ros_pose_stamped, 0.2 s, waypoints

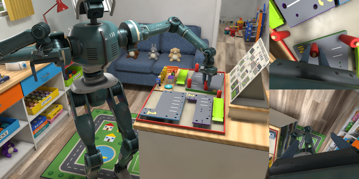R 239 -312 347, 0 -1 -100, -19 -98 1, 110. L 283 634 72, 1 -1 -100, -99 -12 -1, 26. Base. Camera 1330 -485 800, -78 43 -46, 50 87 -3
right_pose: {position: {x: 0.2392, y: -0.3125, z: 0.3473}, orientation: {x: 0.995, y: -0.097, z: -0.002, w: 0.004}}
right_gripper: {position: 0.1100}
left_pose: {position: {x: 0.2835, y: 0.6340, z: 0.0723}, orientation: {x: -0.747, y: 0.665, z: -0.007, w: 0.000}}
left_gripper: {position: 0.0263}
base: {forward: 0.0000, left: 0.0000, turn_left: 0.000}

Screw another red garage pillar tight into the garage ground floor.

right_pose: {position: {x: 0.2387, y: -0.3124, z: 0.3472}, orientation: {x: 0.995, y: -0.097, z: -0.002, w: 0.003}}
left_pose: {position: {x: 0.2836, y: 0.6339, z: 0.0733}, orientation: {x: -0.571, y: 0.821, z: -0.009, w: 0.003}}
left_gripper: {position: 0.0182}
